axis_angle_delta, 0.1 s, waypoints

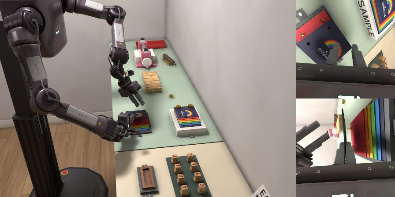R 460 -63 70, 28 94 -20, 4 -22 -97, 2. L 497 -14 125, 52 -8 -85, 76 -41 50, 28. Base. Camera 620 -1291 913, -5 86 -51, 100 5 -2

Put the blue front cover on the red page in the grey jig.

right position: 0.0 1.6 -0.2; rotation: -0.13 -0.98 -0.15 0.7; gripper: 0.0
left position: 0.0 0.0 0.0; rotation: -0.96 0.07 -0.27 0.1
base: -0.1 0.0 0.0
